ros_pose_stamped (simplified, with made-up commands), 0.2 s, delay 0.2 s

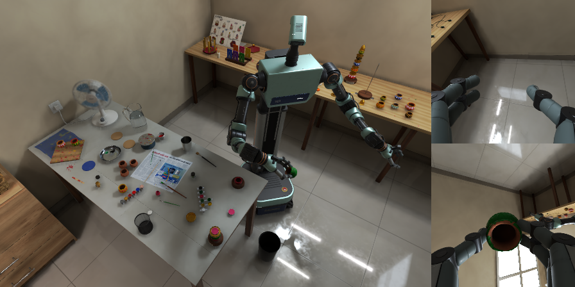R 587 -168 379, 21 81 -54, -97 25 1, 37, tips 0 -27 146, 12 26 146, -12 27 147. L 479 596 157, 32 75 -59, 81 -54 -25, 66, tips 0 43 145, 12 -41 147, -12 -41 146. Base. Camera 1282 -606 1377, -69 9 -72, 17 99 -3
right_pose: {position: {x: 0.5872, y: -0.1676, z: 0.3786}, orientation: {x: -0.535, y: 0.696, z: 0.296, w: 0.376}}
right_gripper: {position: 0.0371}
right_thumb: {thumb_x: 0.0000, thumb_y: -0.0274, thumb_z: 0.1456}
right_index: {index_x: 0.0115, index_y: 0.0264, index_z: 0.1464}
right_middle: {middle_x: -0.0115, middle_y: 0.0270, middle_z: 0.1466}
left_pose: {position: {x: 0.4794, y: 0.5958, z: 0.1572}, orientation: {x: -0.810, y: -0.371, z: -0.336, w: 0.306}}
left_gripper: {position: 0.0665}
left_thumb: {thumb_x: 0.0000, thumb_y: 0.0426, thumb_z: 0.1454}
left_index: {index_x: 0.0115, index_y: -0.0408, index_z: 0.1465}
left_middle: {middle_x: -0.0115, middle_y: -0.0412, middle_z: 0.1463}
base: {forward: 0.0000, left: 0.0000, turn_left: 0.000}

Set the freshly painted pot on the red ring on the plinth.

right_pose: {position: {x: 0.5888, y: -0.1728, z: 0.3689}, orientation: {x: -0.415, y: 0.784, z: 0.298, w: 0.353}}
right_gripper: {position: 0.0219}
right_thumb: {thumb_x: 0.0000, thumb_y: -0.0133, thumb_z: 0.1416}
right_index: {index_x: 0.0115, index_y: 0.0151, index_z: 0.1436}
right_middle: {middle_x: -0.0115, middle_y: 0.0147, middle_z: 0.1432}
left_pose: {position: {x: 0.4793, y: 0.5957, z: 0.1573}, orientation: {x: -0.810, y: -0.371, z: -0.336, w: 0.306}}
left_thumb: {thumb_x: 0.0000, thumb_y: 0.0427, thumb_z: 0.1453}
left_index: {index_x: 0.0115, index_y: -0.0411, index_z: 0.1465}
left_middle: {middle_x: -0.0115, middle_y: -0.0417, middle_z: 0.1467}
base: {forward: 0.0000, left: -0.0001, turn_left: 0.000}
